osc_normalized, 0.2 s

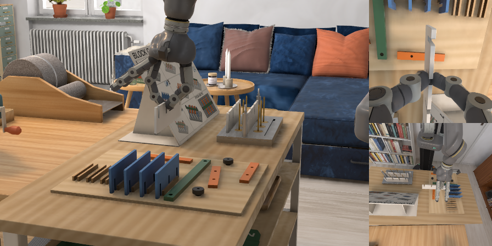R 620 176 950, 16 2 -99, 98 14 16, 0, tips 0 -13 175, 30 127 155, 0 9 177, -30 126 155. Camera -26 1428 1264, 41 -87 -26, -90 -43 -1

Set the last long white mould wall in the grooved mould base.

[-0.150, -0.251, 0.047, -0.003, 0.006, 0.002, 1.00, 0.000, 0.000, 0.000, 0.000, 0.000, 0.000, 0.000, 0.000, 0.000, 0.000, 0.000, 0.000]
